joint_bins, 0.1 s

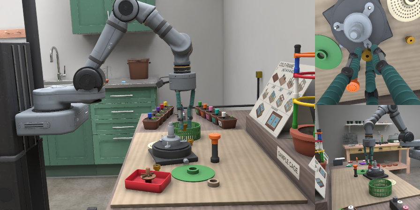R joints 7 -11 24 110 -14 53 -40, 558 2 137, 1 0 -100, -49 87 0, 24. Torso joints 744. Base. Camera 514 -1223 439, -4 98 -18, 100 4 -4

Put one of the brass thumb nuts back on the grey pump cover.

123 136 127 129 128 127 167 38 128 128 128 128
